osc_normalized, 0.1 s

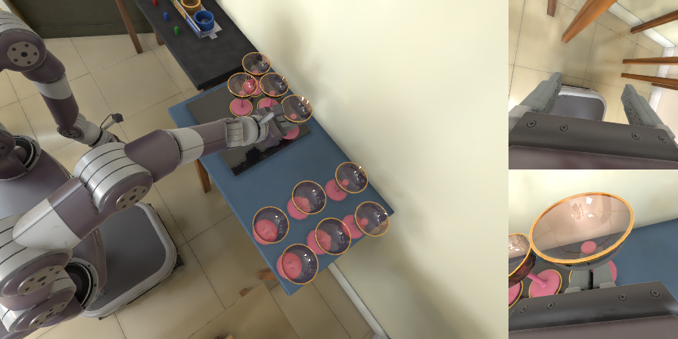R 735 -124 882, 90 -7 -42, -8 -100 0, 9. L 304 154 628, 40 -33 -85, 6 -92 39, 94. Base. Camera 367 -372 1515, 28 27 -92, 82 -56 9

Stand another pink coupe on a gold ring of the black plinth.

[-0.007, 0.008, 0.002, 0.000, 0.000, 0.000, 0.87, 0.000, 0.000, 0.000, 0.000, 0.000, 0.000, -1.00, 0.000, 0.000, 0.000]
